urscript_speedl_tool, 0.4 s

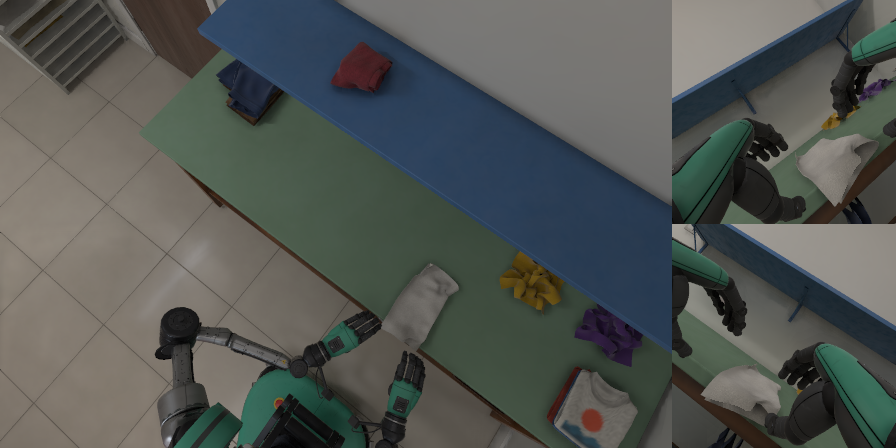R 187 1163 -80, 26 63 74, 22 -78 59, 46, tips 15 17 124, 21 77 125, 4 77 125, -13 78 121, -27 80 109. L 91 1157 10, 67 63 39, -54 78 -32, 61, tips 15 -9 124, 21 -85 125, 4 -84 125, -13 -85 122, -28 -87 109. Base. Camera 1219, 0 96 27, 100 0 0

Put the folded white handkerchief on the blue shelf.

speedl(in_tool([-0.015, -0.050, 0.025, -0.56, 0.08, -0.07]), a=5) # right
rq_move(133) # right
set_thumb([0.000, 0.000, 0.000]) # right
set_index([0.000, 0.000, 0.000]) # right
set_middle([0.000, 0.000, 0.000]) # right
set_ring([0.000, 0.000, 0.000]) # right
set_little([0.000, 0.000, 0.000]) # right
speedl(in_tool([0.060, 0.056, 0.043, 0.57, -0.04, -0.03]), a=5) # left
rq_move(94) # left
set_thumb([0.000, 0.000, 0.000]) # left
set_index([0.000, 0.000, 0.000]) # left
set_middle([0.000, 0.000, 0.000]) # left
set_ring([0.000, 0.000, 0.000]) # left
set_little([0.000, 0.000, 0.000]) # left
set_base([0.000, 0.000, 0.000])
